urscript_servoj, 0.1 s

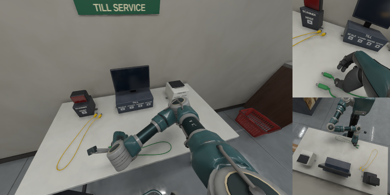R joints 67 26 -105 128 -164 96 -47, 413 42 78, 17 28 -94, 93 -35 6, 26, tips 15 26 124, 24 67 126, 6 67 125, -10 41 66, -22 40 60. Torso joints 761. Base. Camera 130 -34 648, 68 -28 -68, -38 -92 0
servoj([1.1739, 0.4556, -1.8324, 2.2329, -2.8698, 1.6797, -0.8283])
rq_move(187)
set_thumb([0.015, 0.026, 0.124])
set_index([0.024, 0.067, 0.126])
set_middle([0.006, 0.067, 0.125])
set_ring([-0.010, 0.041, 0.066])
set_little([-0.022, 0.040, 0.060])
set_torso([0.761])
set_base([0.000, 0.000, 0.0000])

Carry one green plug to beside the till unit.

servoj([1.1729, 0.4545, -1.8296, 2.2348, -2.8675, 1.6815, -0.8301])
set_index([0.023, 0.067, 0.125])
set_little([-0.021, 0.040, 0.060])
set_base([0.000, 0.000, 0.0002])
